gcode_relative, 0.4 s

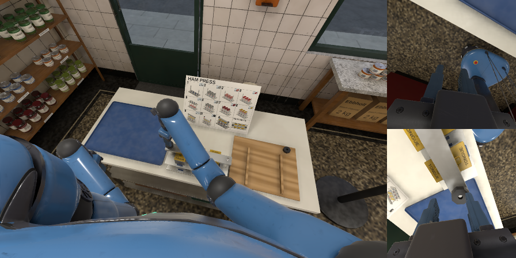R 446 181 1091, 5 5 -100, -94 33 -3, 50. L 274 505 982, 0 0 -100, 23 -97 0, 30. Base. Camera 99 14 1744, 54 10 -84, 19 -98 0

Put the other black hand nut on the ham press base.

T1 G91 G1 X35.1 Y-60.2 Z1.3 A-0.2 B-3.0 C14.9 S50.2
